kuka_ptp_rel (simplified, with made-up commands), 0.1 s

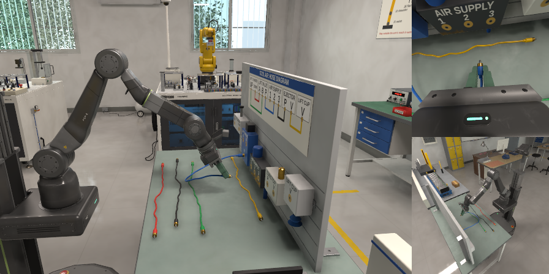R joints 0 42 79 -2 27 4, 713 -68 91, 53 -2 -85, -3 -100 0, 12. Torso joints 394. Base. Camera 546 -1083 570, 9 95 -31, 100 -9 0

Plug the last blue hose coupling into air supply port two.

PTP_REL {A1 -0.45, A2 1.05, A3 -1.22, A4 -0.59, A5 -1.69, A6 0.67}
GRIP(0.0)
